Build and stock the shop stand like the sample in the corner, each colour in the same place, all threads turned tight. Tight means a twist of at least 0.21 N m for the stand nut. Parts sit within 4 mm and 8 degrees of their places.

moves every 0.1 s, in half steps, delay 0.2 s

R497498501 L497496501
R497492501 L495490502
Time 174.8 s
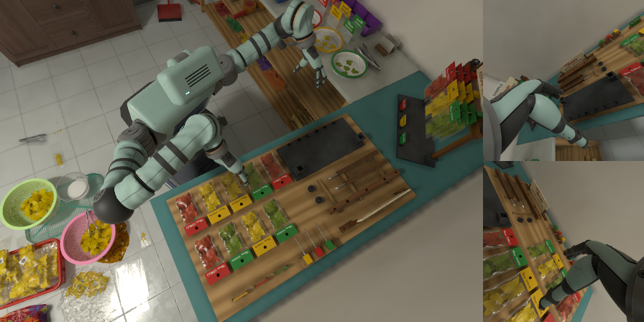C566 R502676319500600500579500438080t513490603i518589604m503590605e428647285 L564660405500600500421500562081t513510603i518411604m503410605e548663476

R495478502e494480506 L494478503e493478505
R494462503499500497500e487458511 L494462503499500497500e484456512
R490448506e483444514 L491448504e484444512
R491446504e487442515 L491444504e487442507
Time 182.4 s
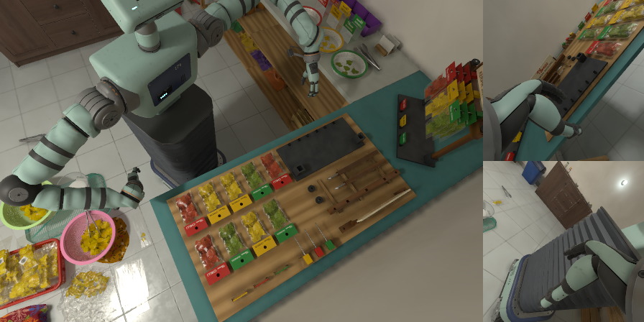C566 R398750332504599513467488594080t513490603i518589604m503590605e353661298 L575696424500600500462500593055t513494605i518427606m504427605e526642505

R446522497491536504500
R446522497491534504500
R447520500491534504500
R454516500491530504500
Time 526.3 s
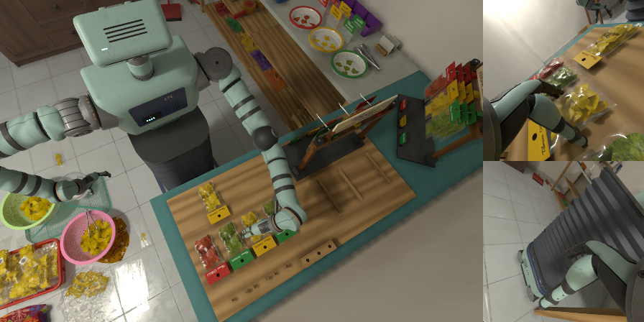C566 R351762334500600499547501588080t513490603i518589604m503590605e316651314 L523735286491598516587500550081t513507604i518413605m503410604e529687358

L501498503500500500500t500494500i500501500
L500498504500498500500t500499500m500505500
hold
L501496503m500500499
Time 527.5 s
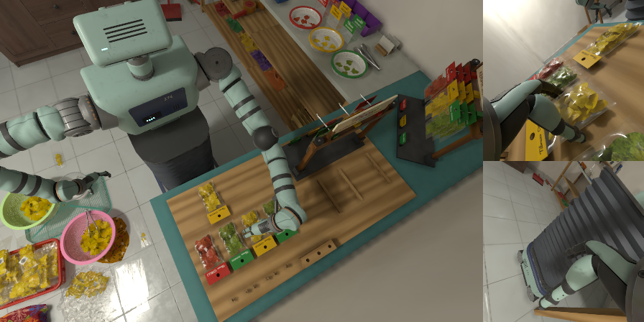C566 R351762334500600499547501588080t513490603i518589604m503590605e316651314 L523732286491598515587500550077t513504604i518415605m503416605e530686359

L520400505497504498500
L529396509496506495500
L534396512494508494500
L535396515491508495500
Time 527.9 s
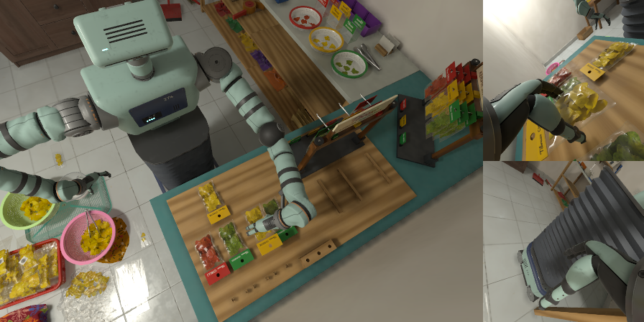C566 R351762334500600499547501588080t513490603i518589604m503590605e316651314 L528712287494599513588499547077t512504604i518415605m503416605e536678359

L533398519491508495500
L533398523492506493500
L533398530490506494500
L537402537490506494500
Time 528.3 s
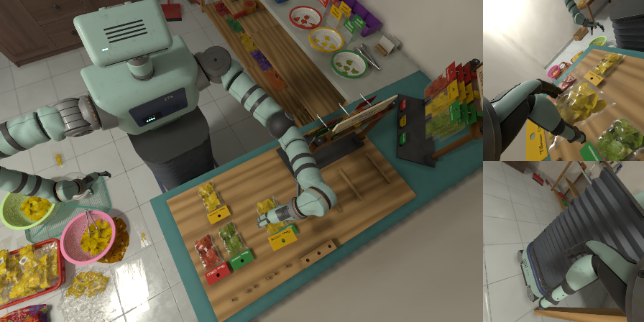C566 R351762334500600499547501588080t513490603i518589604m503590605e316651314 L536687291500600506591497542077t512504604i518415605m503416605e542665362

L537406544487506495500e526458528
L535408552485504494500e527466538
L536414562482504495500t501492501e531470547
L537420569482504495500
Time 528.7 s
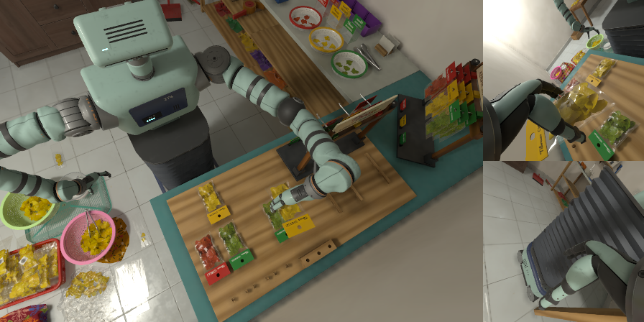C566 R351762334500600499547501588080t513490603i518589604m503590605e316651314 L544669299505600497592497539077t512504604i518415605m503416605e548656369

L535430577480504495500
L533436585475504495500
L532446594475502495500
L531456600473502494500
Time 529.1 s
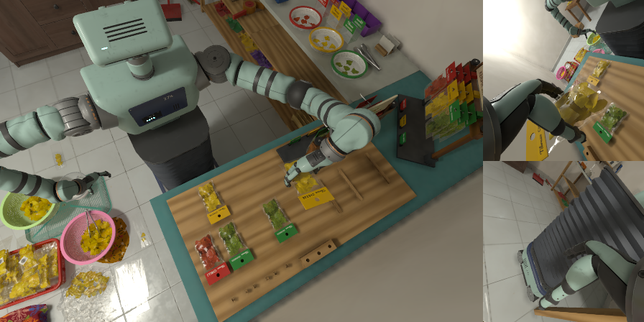C566 R351762334500600499547501588080t513490603i518589604m503590605e316651314 L552653315509597479593499536076t513504604i518415605m503416605e556652385

L530466602471502495500
L531474604471502495500e512530594
L530482606472502493500e504534594
L530490606472502493500e497536595
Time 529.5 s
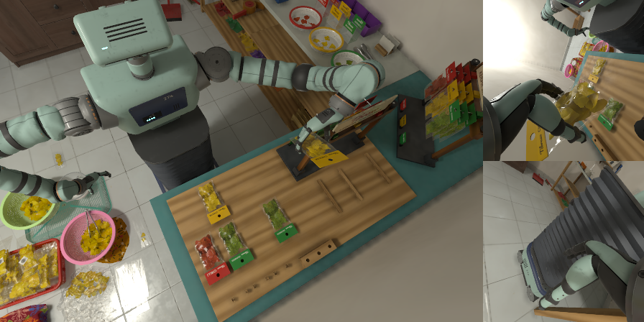C566 R351762334500600499547501588080t513490603i518589604m503590605e316651314 L559645336513590458594503535076t513504604i518415605m503416605e560657406

L532500607473500492500e489542593
L533510608471500491500e482550589
L534520604471500491500e476560580
L536532600472498489500e469566572
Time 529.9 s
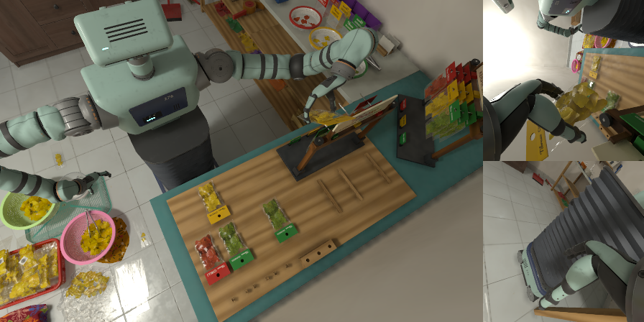C566 R351762334500600499547501588080t513490603i518589604m503590605e316651314 L566644359518577439594504534076t513504604i518415605m503416605e558667427

L536546596472496489500e461574565
L534558590472496489500
L533570580473494487500
L532580570475492488500
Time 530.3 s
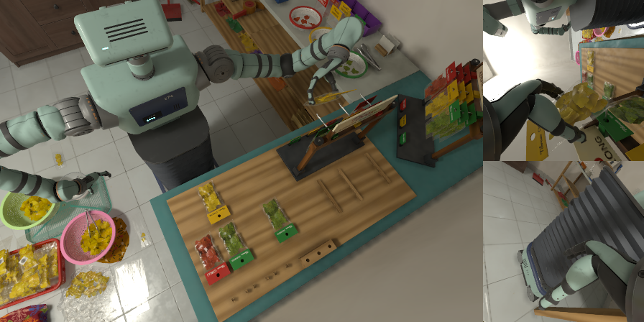C566 R351762334500600499547501588080t513490603i518589604m503590605e316651314 L573653379526559423594504534076t513504604i518415605m503416605e549683441

L533590560476492489500
L533596548476490489500e438572520
L532598534476490489500e442568506
L533600519479490488500e448556498
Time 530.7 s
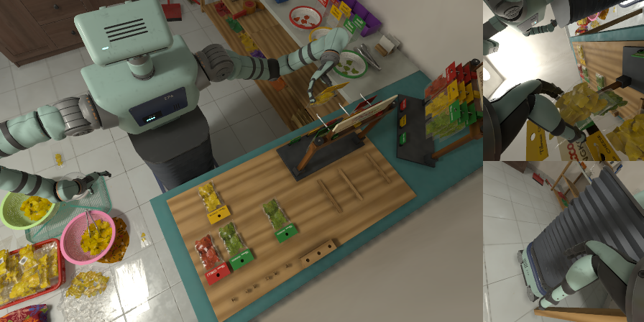C566 R351762334500600499547501588080t513490603i518589604m503590605e316651314 L581672392535539415592503540076t513504604i518415605m503416605e536700449

L535600503484490488500e457548490
L535596490487490490500e471540479
L533582482488490493500
L524560481491492495500
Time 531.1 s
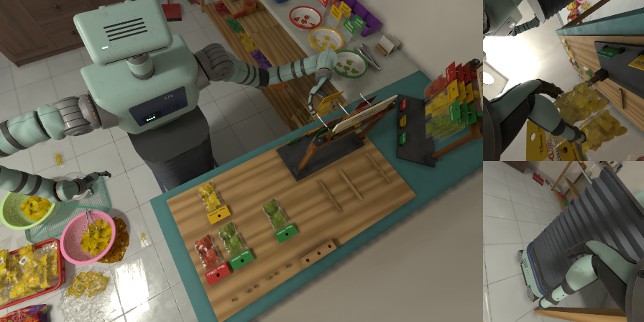C566 R351762334500600499547501588080t513490603i518589604m503590605e316651314 L590696392545522413589501546076t513504604i518415605m503416605e527711447

L514536487497496496500
L505512496i499506502m501501501
L499500502
hold
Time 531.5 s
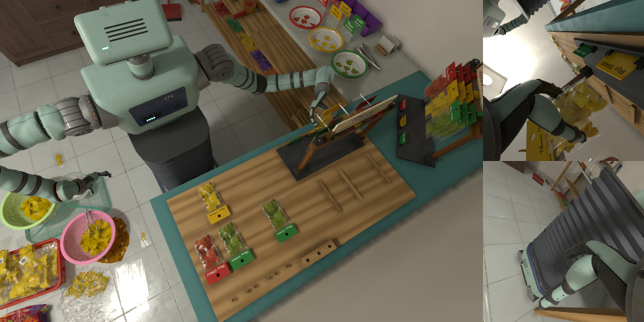C566 R351762334500600499547501588080t513490603i518589604m503590605e316651314 L593703390548519414587501548077t513504604i518414605m503415605e525714444

hold
hold
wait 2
L497494501
hold
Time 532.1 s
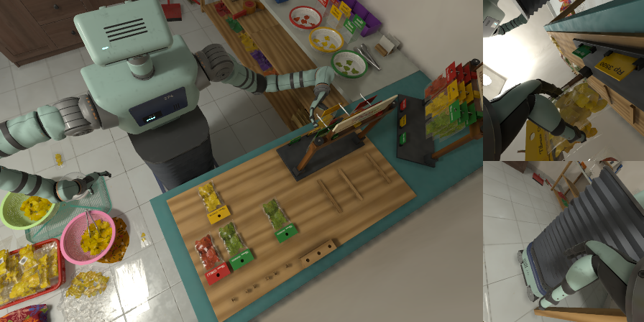C566 R351762334500600499547501588080t513490603i518589604m503590605e316651314 L593703390548519414587500549077t513504604i518414605m504415606e525714444

hold
hold
L499472502499498502500
L499448502
L497446501499500502500
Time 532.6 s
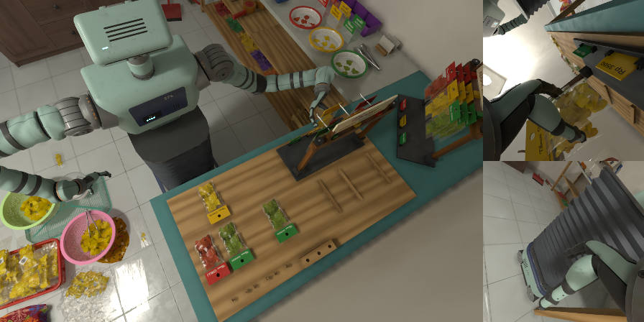C566 R351762334500600499547501588080t513490603i518589604m503590605e316651314 L593702390548519414587501549077t513504604i518414605m504415606e526713444

L499452497
L503468495500500500500
L506482490e513498485
L508492486
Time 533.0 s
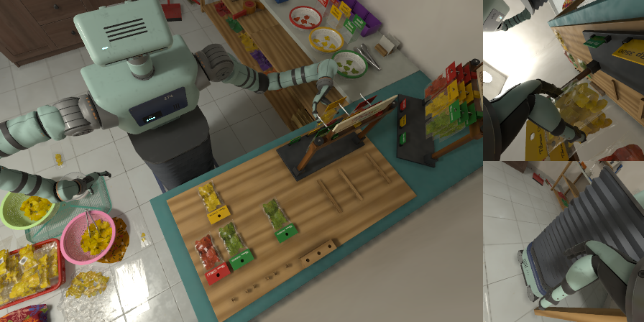C566 R351762334500600499547501588080t513490603i518589604m503590605e316651314 L593692389548520414587502549077t513504604i518414605m504415606e529711443

L510498483
L516498472
L520498465
L517500470
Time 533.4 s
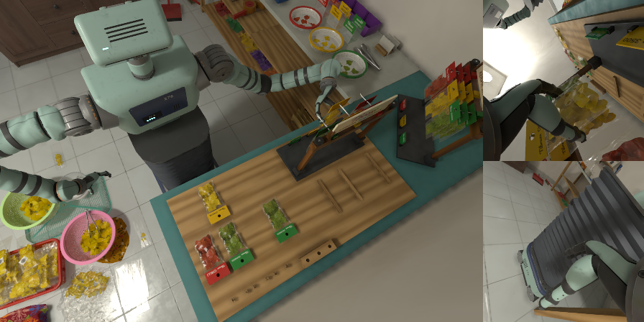C566 R351762334500600499547501588080t513490603i518589604m503590605e316651314 L596691385548520415587502549077t513504604i518414605m504415606e532710439

L511502481
hold
L500498500
Lm499502499
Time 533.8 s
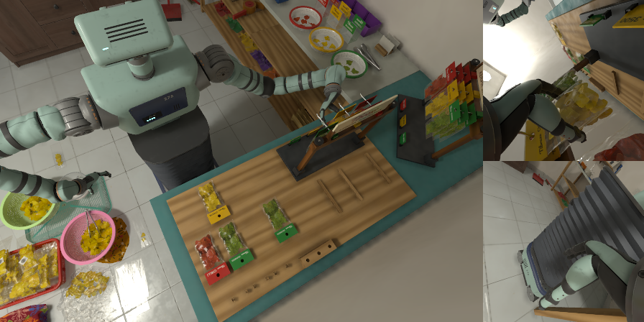C566 R351762334500600499547501588080t513490603i518589604m503590605e316651314 L599692379548520414587502549077t513504604i518414605m504415606e534710436

hold
hold
hold
L498496499
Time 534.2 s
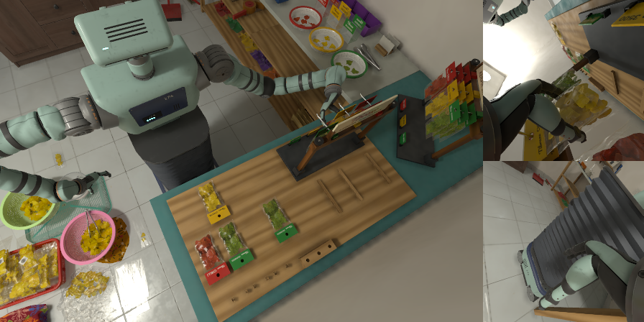C566 R351762334500600499547501588080t513490603i518589604m503590605e316651314 L599692379548520415587502549077t513504604i518414605m503415605e534710436

L499498497
L498500499
L499502502t500494501i500505501m500501500
L499500502t500498500i500502500
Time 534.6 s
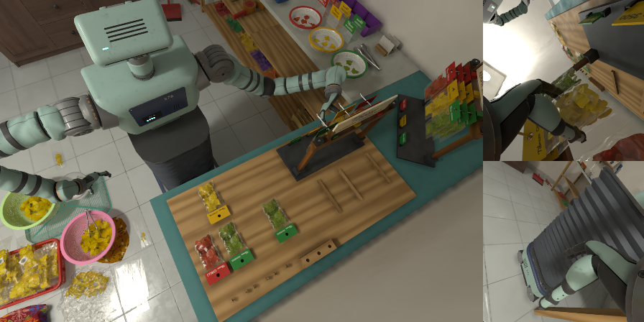C566 R351762334500600499547501588080t513490603i518589604m503590605e316651314 L599692379548520415587502549077t513504604i518414605m503415605e534710436

Lt500501500i500499500m500499500
Lt500501500m500498500
L497496501t500502500i500498500m500497500
Lt500502500i500498499m500497500
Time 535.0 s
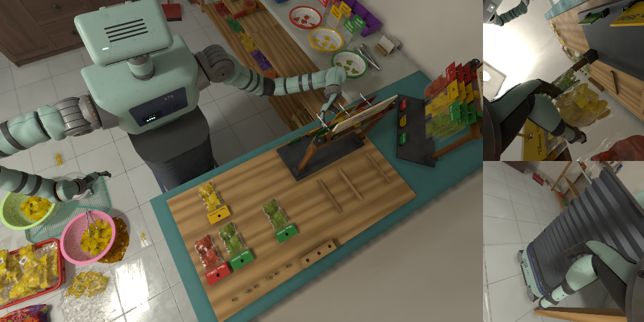C566 R351762334500600499547501588080t513490603i518589604m503590605e316651314 L599693379548520415587502549079t513506604i518413605m503415605e534710436

L495498502t500506499i500495498m500495500
L491498511t500506498m500495499
L485496526i500496498
L475496541m501499499
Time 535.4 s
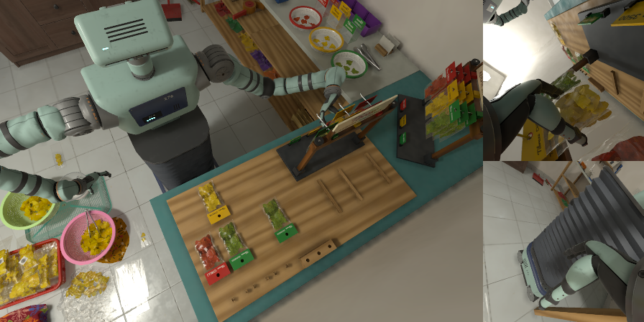C566 R351762334500600499547501588080t513490603i518589604m503590605e316651314 L598693379548520415587502549081t513510603i518411604m503410605e533710437

L468498553m501500500e473510528
L471498552i500498499
L477496542
L486498524
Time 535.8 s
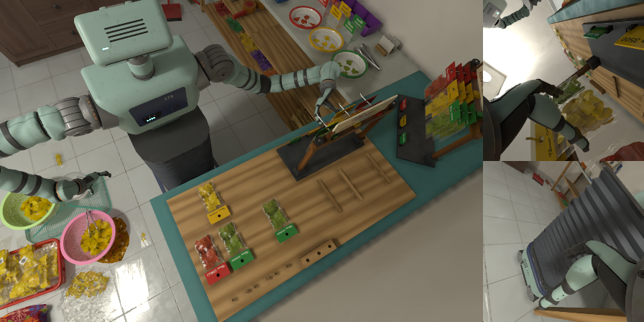C566 R351762334500600499547501588080t513490603i518589604m503590605e316651314 L593693388548520415587502550081t513513602i517412604m503408604e528712443

hold
hold
Lt500499500
hold
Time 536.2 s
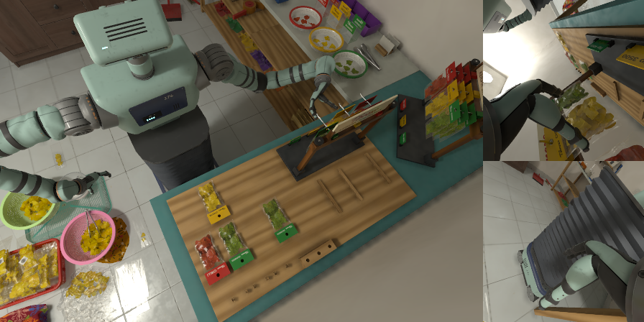C566 R351762334500600499547501588080t513490603i518589604m503590605e316651314 L591693392548520415587502549081t513513602i517412605m504408604e526712445

hold
hold
hold
hold
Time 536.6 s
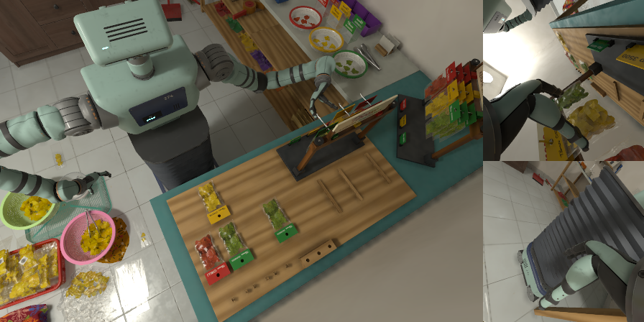C566 R351762334500600499547501588080t513490603i518589604m503590605e316651314 L591693392548520415587502549081t513512602i517412605m504408604e526712445

hold
L495488509495500497500t500492503i500505501m500504501
L495478513488500493500t500487503i500510501m500510501
L501462507482502487500t500486502i500511500m500512501
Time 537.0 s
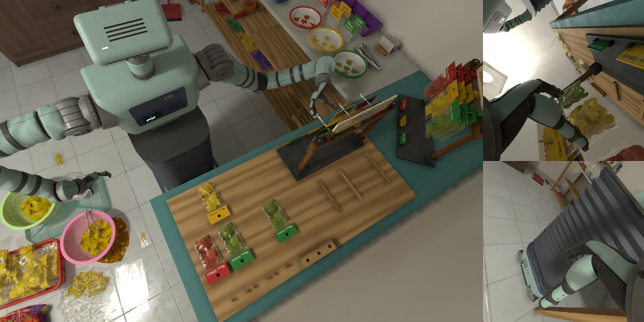C566 R351762334500600499547501588080t513490603i518589604m503590605e316651314 L591692392548519414587502549081t513512602i517412605m504408604e526712445

L505448498475502484500m500512500
L506442494471500482500t500493500i500506499m500512500
L503440490470498483500m500505500e513510457
L500448491477498487500t500498498m500505500e512508458
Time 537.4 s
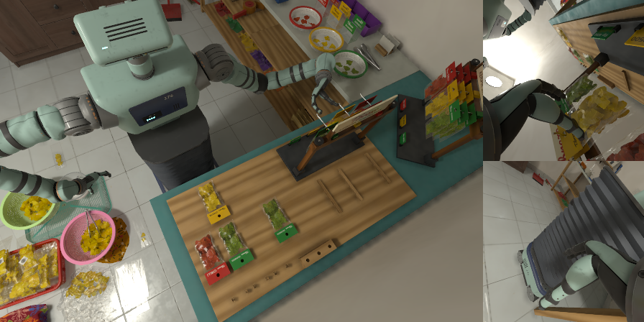C566 R351762334500600499547501588080t513490603i518589604m503590605e316651314 L591683393548501412588501548061t513497607i517425605m504422605e528713441

L499462493484498491500t500503500i500504500
L499478497491498495500t500498500i500505500m500504500
Lt499500500i501500500m499500500
Lt500495500i500501500m500501500
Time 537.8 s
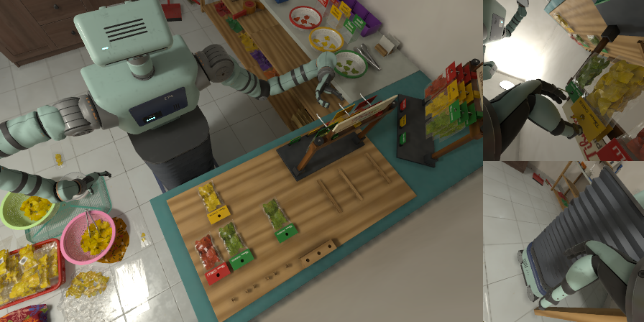C566 R351762334500600499547501588080t513490603i518589604m503590605e316651314 L592673391549483414587500550055t513496605i517429605m504428605e530714435

Lt500501499i500497500m500499500
Lt500501500i500499500m501500500
Lt500500499i500498500m500499500
Lt500499500
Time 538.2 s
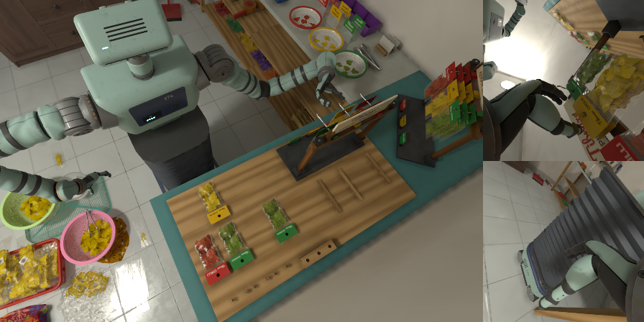C566 R351762334500600499547501588080t513490603i518589604m503590605e316651314 L592673391549483415587500550053t513494605i517429605m504429605e530714435

L497498501
hold
hold
hold
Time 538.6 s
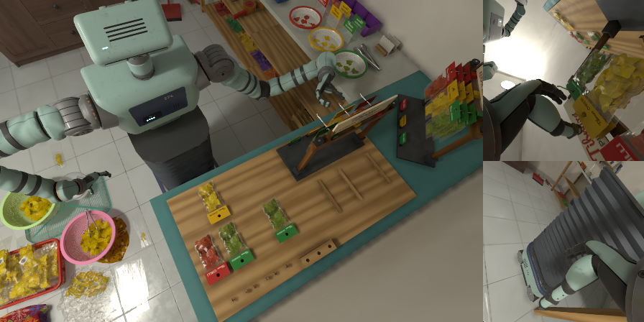C566 R351762334500600499547501588080t513490603i518589604m503590605e316651314 L591673391549483415587500550052t513493604i518429605m503428605e529714435

L509496484
L518496469
L520496468
L517496473
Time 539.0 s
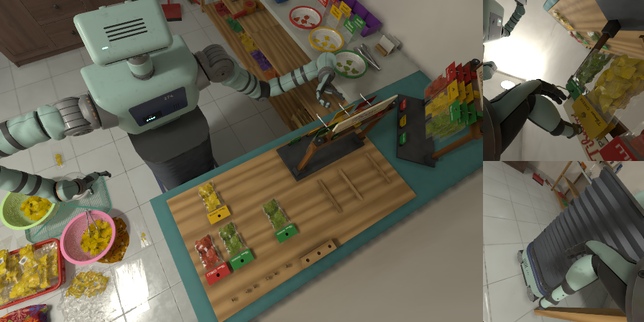C566 R351762334500600499547501588080t513490603i518589604m503590605e316651314 L593673388549483414587500550052t513493605i518429605m503428605e531714433

L511496481498500499500
L504496489
L504498493
L503498495
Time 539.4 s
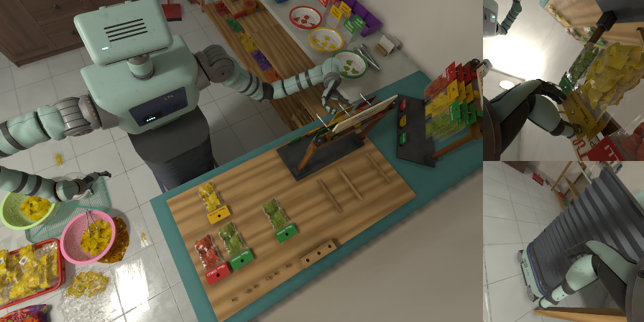C566 R351762334500600499547501588080t513490603i518589604m503590605e316651314 L596673383549482414587500549052t513493605i518429605m503428605e533712430

hold
hold
L495498509
L489498519
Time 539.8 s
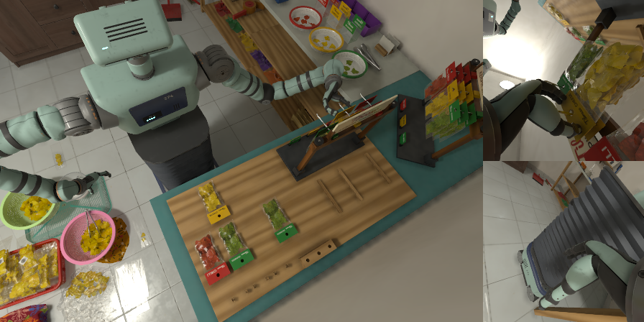C566 R351762334500600499547501588080t513490603i518589604m503590605e316651314 L597673381549482414587500549052t513493605i517429605m503428605e534712430

L482496531
L478496538
L479498537e487506515
L483498530e490504510
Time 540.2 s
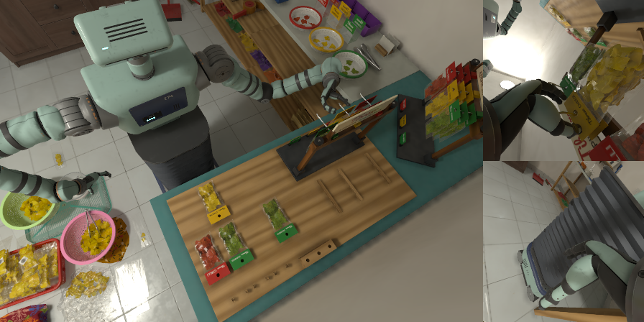C566 R351762334500600499547501588080t513490603i518589604m503590605e316651314 L594673386549482415587500550052t513493605i517429605m503428605e531713433

L489498515e495502509
L495496504e501500503
L499496502
hold
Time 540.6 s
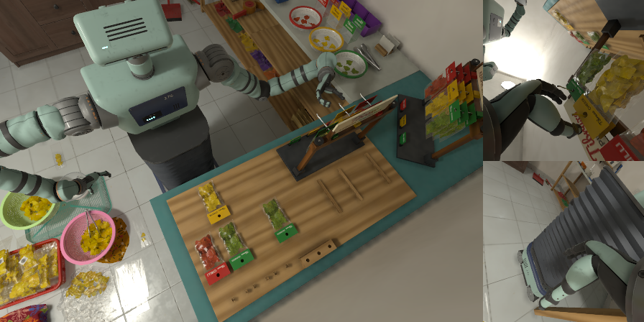C566 R351762334500600499547501588080t513490603i518589604m503590605e316651314 L592673391549482415587500550052t513493605i517429605m503428605e530714435

hold
hold
hold
L492520507503500499500
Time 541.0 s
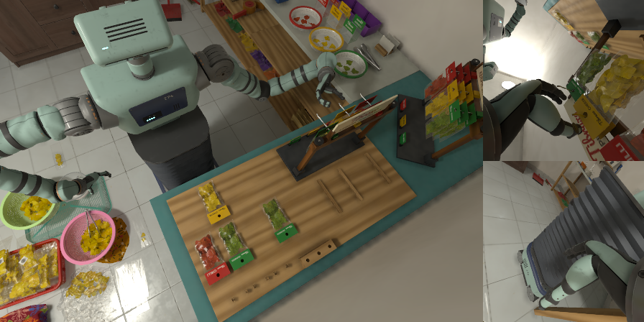C566 R351762334500600499547501588080t513490603i518589604m503590605e316651314 L592673391549482415587500549052t513493605i517429605m503428605e530714435

L482538508506502501500t500503500i500497500m500497500
L463522496516506509500t500508500i500491500m500492500
L446496477525510512500t500514500i500486500m500487500
L438484468531512515500t500517498i500484498m500483499e499498506
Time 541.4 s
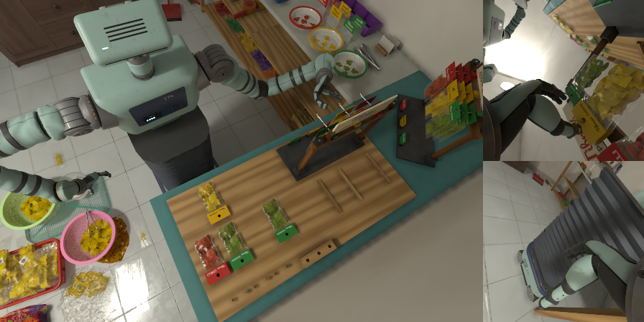C566 R351762334500600499547501588080t513490603i518589604m503590605e316651314 L589678392548486413587500549055t513494605i518427605m503427605e526716438

L435484464532512516500e506496501
L436486462531512515500i500495498
L436490459531512515500
L433492456531512515500
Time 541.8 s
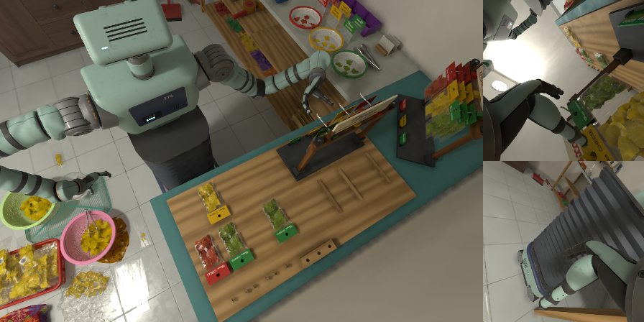C566 R351762334500600499547501588080t513490603i518589604m503590605e316651314 L575677384541512410591499541081t513511603i518411604m503409604e526715439

L432494453531512515500
L433498448531512515500e522490478
L432502441531510515500e525490468
L434508433532510516500e528490463
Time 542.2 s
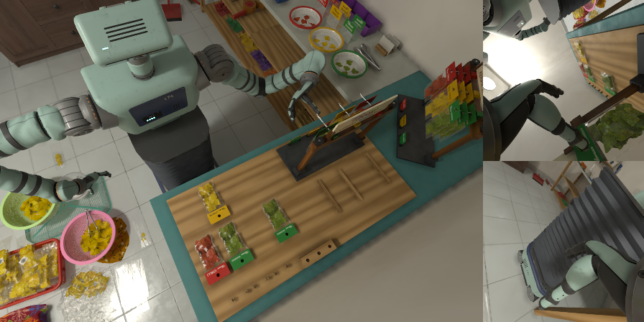C566 R351762334500600499547501588080t513490603i518589604m503590605e316651314 L560677373531537413594501534081t513513603i518412605m503408604e530713437

L434514429532510513500e528488454
L437520424530508512500
L441524421530506512500
L443530422528504511500
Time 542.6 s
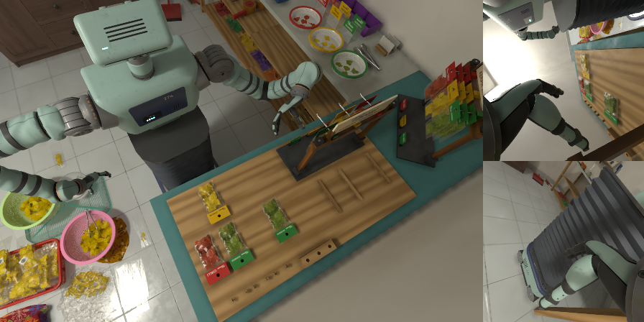C566 R351762334500600499547501588080t513490603i518589604m503590605e316651314 L546681358520560423596503528081t513513602i518412605m503408604e535711427

L446536421526502510500
L449542419526500510500e502502430
L454546419526498507500e497502427
L464548418526496507500
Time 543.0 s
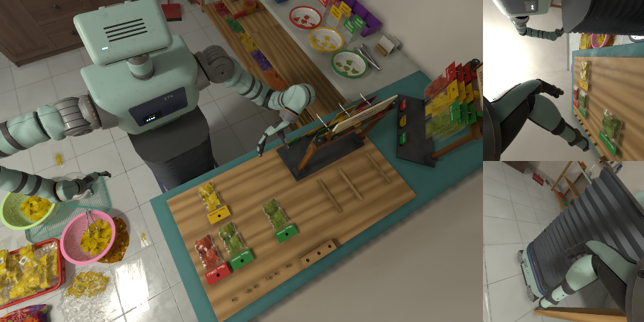C566 R351762334500600499547501588080t513490603i518589604m503590605e316651314 L532691339512579440596506527081t513513602i518412605m503408604e538710414

L475552417524496507500
L490556416524492507500
L503558417524488507500
L522560420525486505500e504476443
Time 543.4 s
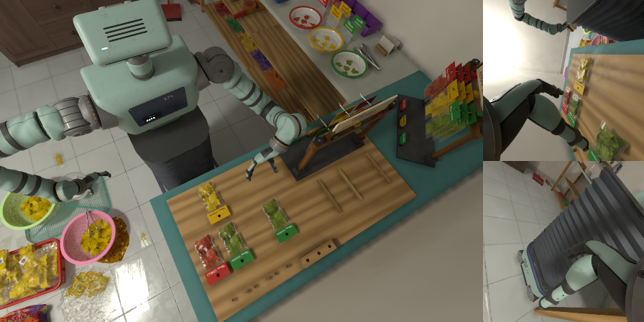C566 R351762334500600499547501588080t513490603i518589604m503590605e316651314 L526702323510589455595505531081t513513602i518412605m503408604e537709399

L538558425523486504500e513466448
L555554435520484505500e514462451
L566550448519482504500
L561538465515484502500
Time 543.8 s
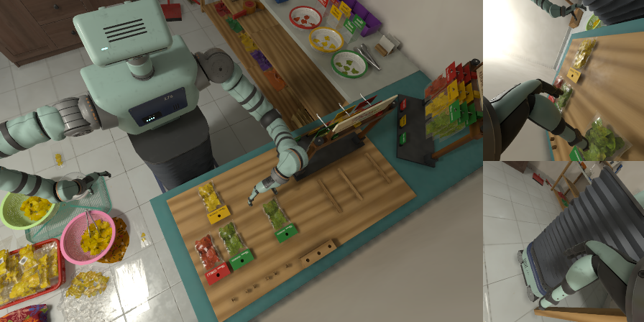C566 R351762334500600499547501588080t513490603i518589604m503590605e316651314 L534717304509597476591502542081t513513602i518412605m503408604e539703387

L546524480511490501500
L525510491
L508502498500498500500
hold
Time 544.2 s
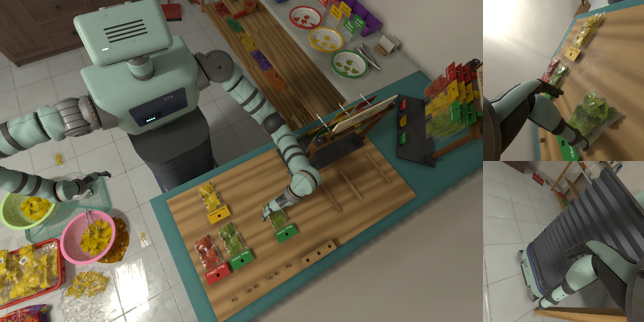C566 R351762334500600499547501588080t513490603i518589604m503590605e316651314 L543723299508599485587500549081t513513602i518412605m503408604e540697381

hold
hold
hold
L503496504
hold
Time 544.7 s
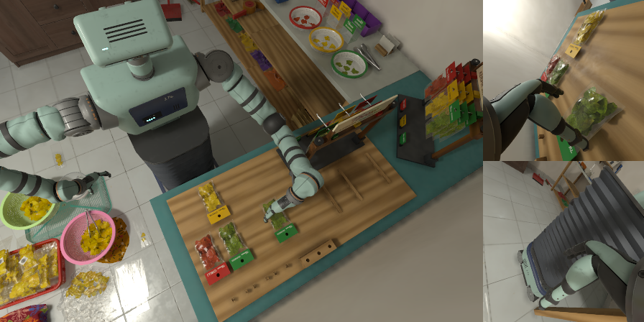C566 R351762334500600499547501588080t513490603i518589604m503590605e316651314 L543724299509599485587500549081t513513602i518412605m503408604e540698381

hold
L502498501
hold
hold
L499514502
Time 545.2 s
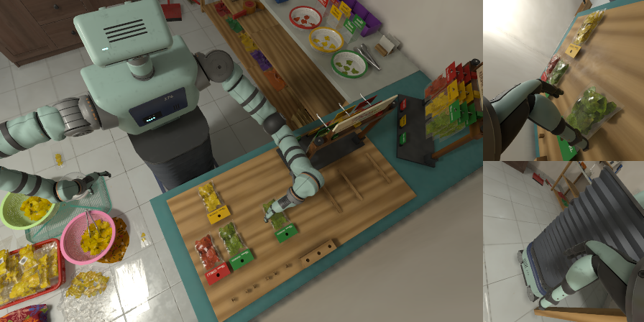C566 R351762334500600499547501588080t513490603i518589604m503590605e316651314 L544723299509599485587500549081t513513602i518412605m503408604e540697381

L499532502
L502538501
L502538501t500497501i500501500m500503501
L501532503t500495502i500502501m500501501
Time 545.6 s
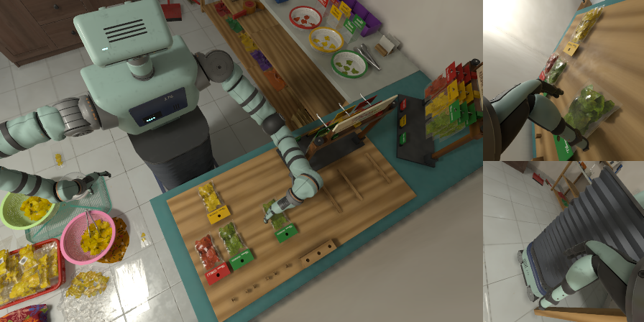C566 R351762334500600499547501588080t513490603i518589604m503590605e316651314 L544728299508599485587500549081t513513602i518412605m503408604e539699381

L501522503t500493502i500504501m500502500
L499510502t500496501i500501500m500504500
Lt500497501i500498500m500505501
Lt500500501m500506500
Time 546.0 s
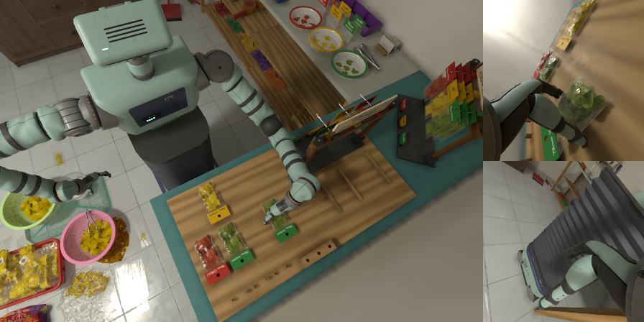C566 R351762334500600499547501588080t513490603i518589604m503590605e316651314 L544735298508599485587500549081t513509604i517415605m503411605e537701381

L501498503498498499500m500506500
hold
L501498503500500500500t500497501i500501500m500500501
Lt500492502i500503501m500501501
